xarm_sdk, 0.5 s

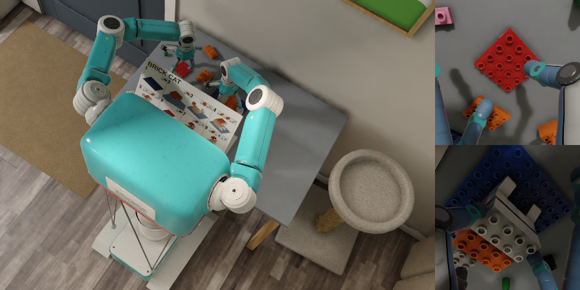R 493 9 68, 0 -1 -100, 100 -4 0, 57, tips 0 -34 122, 77 0 122, 0 36 123, -77 0 121. L 528 237 56, 0 0 -100, 16 99 0, 46, tips 0 30 123, 92 0 112, 0 -30 123, -96 0 108. Base. Camera -399 -320 1732, 38 13 -92, 55 -83 11
right.set_servo_cartesian([492.7, 9.2, 67.8, -179.9, 0.4, 87.5])
right.set_gripper_position(382)
right.move_thumb(0.0, -34.0, 122.4)
right.move_index(76.7, 0.0, 121.6)
right.move_middle(0.0, 36.0, 122.6)
right.move_ring(-76.7, 0.0, 121.1)
left.set_servo_cartesian([527.9, 237.4, 56.1, -179.9, 0.2, 170.9])
left.set_gripper_position(310)
left.move_thumb(0.0, 29.7, 123.2)
left.move_index(92.0, 0.0, 112.2)
left.move_middle(0.0, -29.7, 123.0)
left.move_ring(-95.9, 0.0, 108.4)
base.move(0.0, 0.0, 0.0)

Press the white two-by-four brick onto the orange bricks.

right.set_servo_cartesian([491.2, 9.0, 49.3, -180.0, 0.4, 87.5])
right.set_gripper_position(283)
right.move_thumb(0.0, -4.1, 109.4)
right.move_index(77.1, 0.0, 121.4)
right.move_middle(0.0, -6.1, 100.6)
right.move_ring(-76.3, 0.0, 121.3)
left.set_servo_cartesian([528.1, 237.4, 55.9, -179.9, 0.2, 170.9])
left.set_gripper_position(309)
left.move_thumb(0.0, 29.8, 123.2)
left.move_index(95.9, 0.0, 108.2)
left.move_middle(0.0, -29.8, 123.0)
left.move_ring(-95.8, 0.0, 108.3)
base.move(0.2, 0.0, 0.0)
